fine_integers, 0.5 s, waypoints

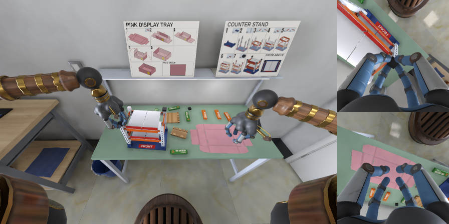R 475 -398 187, 0 0 -100, 42 91 0, 32, tips 0 -26 179, 26 0 179, 0 26 179, -26 0 179. L 513 275 266, 2 -9 -100, -100 7 -2, 22, tips 0 21 178, 21 1 178, 0 -21 178, -21 1 178. Base. Head 0 46. Camera 116 -1 766, 70 0 -72, 0 -100 0
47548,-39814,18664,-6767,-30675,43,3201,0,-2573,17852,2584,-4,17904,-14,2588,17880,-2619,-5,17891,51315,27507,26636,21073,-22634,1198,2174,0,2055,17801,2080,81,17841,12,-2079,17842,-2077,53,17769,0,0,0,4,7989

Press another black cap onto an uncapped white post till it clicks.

47579,-39875,18616,-6718,-30718,40,3195,0,-2594,17863,2473,-4,17804,-14,2515,17788,-2546,-5,17882,51221,27495,25800,20990,-22685,1087,707,-100,864,17120,650,68,17113,-150,-370,16935,-561,185,16967,1,-6,-4,2,7991
